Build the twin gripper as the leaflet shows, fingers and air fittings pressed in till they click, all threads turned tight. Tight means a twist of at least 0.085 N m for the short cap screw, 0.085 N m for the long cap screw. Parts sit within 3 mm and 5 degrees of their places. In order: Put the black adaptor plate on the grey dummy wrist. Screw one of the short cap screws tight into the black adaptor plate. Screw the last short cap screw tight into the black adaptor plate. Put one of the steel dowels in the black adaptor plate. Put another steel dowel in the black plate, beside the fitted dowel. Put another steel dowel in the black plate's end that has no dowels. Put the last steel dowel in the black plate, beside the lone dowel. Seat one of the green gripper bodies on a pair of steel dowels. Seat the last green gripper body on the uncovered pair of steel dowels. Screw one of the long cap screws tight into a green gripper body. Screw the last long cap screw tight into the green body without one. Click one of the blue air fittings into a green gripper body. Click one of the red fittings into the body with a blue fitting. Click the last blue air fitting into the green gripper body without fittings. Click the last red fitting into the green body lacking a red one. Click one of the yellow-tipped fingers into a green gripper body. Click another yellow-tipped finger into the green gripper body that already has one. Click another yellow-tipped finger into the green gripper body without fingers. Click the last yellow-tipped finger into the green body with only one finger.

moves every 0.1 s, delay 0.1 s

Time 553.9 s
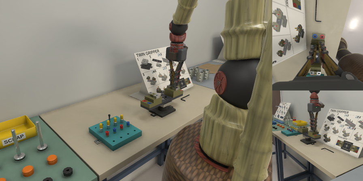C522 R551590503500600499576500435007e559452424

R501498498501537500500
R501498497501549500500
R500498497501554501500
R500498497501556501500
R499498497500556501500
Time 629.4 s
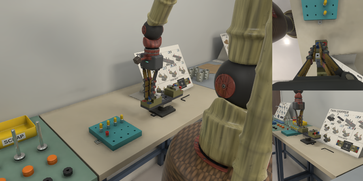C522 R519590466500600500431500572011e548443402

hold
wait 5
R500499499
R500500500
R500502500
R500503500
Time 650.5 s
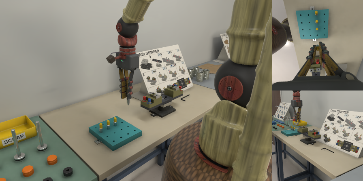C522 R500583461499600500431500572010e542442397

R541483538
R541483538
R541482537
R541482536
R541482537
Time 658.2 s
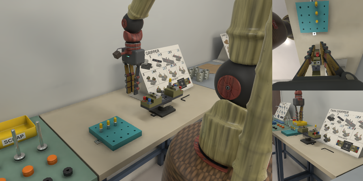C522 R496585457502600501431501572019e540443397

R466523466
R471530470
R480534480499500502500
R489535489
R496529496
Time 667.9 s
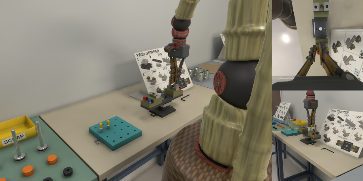C522 R552584497500600500431500572010e560447417

hold
hold
hold
hold
hold
R501489499
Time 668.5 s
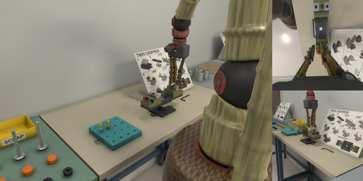C522 R552584497500600500431500572019e560447417

R500478498
R495466494
R488461488
R477469480
R467486472
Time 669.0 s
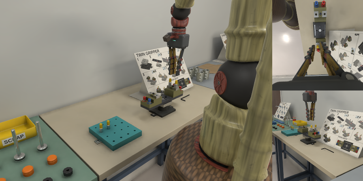C522 R546569491500600501431499572019e560441406

R459502467
R456510466
R456514464
R456514464
R456513463
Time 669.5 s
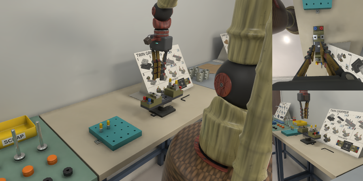C522 R525574476501600501431500572019e553439398

R456514463
R456514463
R455514464
R455513464
R456514464
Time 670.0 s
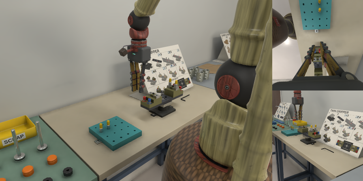C522 R501582457501600501431500572019e544441394

R456514463
R456515464
R458520466
R462527469
R473534477
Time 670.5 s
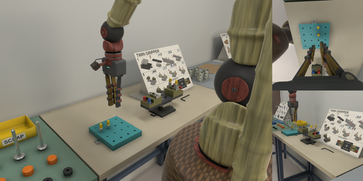C522 R479592440501600501431500572019e531445394

R484537486
R494533494
R498524498
R501514499
R502505500
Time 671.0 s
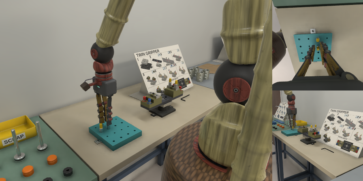C522 R474607436501600500431500572019e522452398

hold
hold
hold
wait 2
R502499501
hold
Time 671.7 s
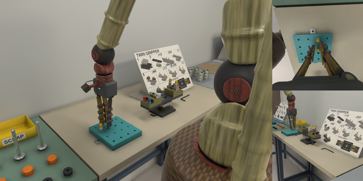C522 R474608436500600501431500572019e522453398

hold
hold
R501498501500500500481
R500498501
hold
hold
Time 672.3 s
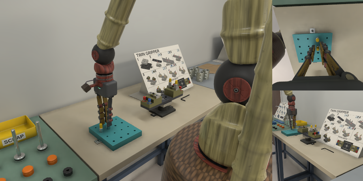C522 R474608436500600500431500572014e521453399

R501498500
hold
hold
hold
R501490500
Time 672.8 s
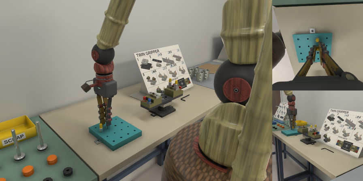C522 R474607436500600500431500572010e522453399

R502480501
R506465503
R512455507
R523455514499500500500
R533463522
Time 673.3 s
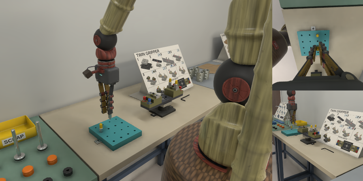C522 R478590439499600501431499572010e533444393

R541474528
R544481531
R547485531
R547485531
R547485531
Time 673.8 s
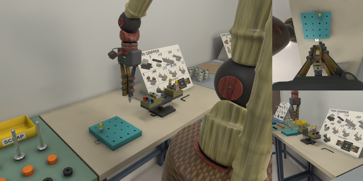C522 R503579456499600499431500572010e546440392

R547486531
R545486530
R542487528
R534495523
R525504516
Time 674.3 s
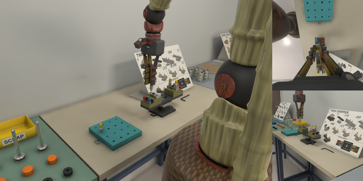C522 R522575470499600499431500572010e553439395

R514513508
R506515503
R502510499
R501503498
hold
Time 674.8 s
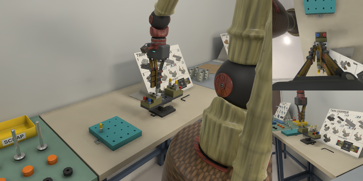C522 R526580472500600500431500572010e553441400

R500499499
hold
hold
hold
hold
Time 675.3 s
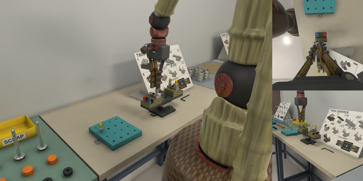C522 R526581472500600500431500572010e553441400

R500498497
R500497497
hold
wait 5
R500500498
R500501498
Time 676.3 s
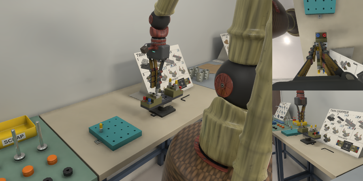C522 R526580472500600500431500572010e553440399

R500502498
R501503499
R501504499
R501504499
R500503498501500500500
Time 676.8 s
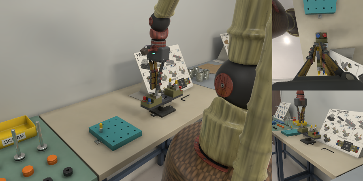C522 R526583472500600500431500572010e552441401

R500503498
R500502499
hold
hold
R501503499
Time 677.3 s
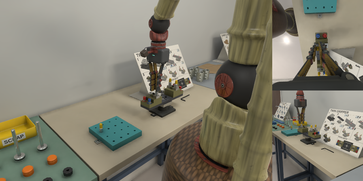C522 R526584471500600500431500572010e552442401

R501506499
R501508498
R501510498
R501510499
hold
hold
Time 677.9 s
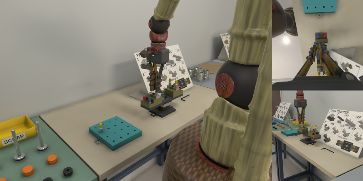C522 R526584471500600501431499572010e551442402

R501507499
R501504499
R501502498
R501501498
R501500498
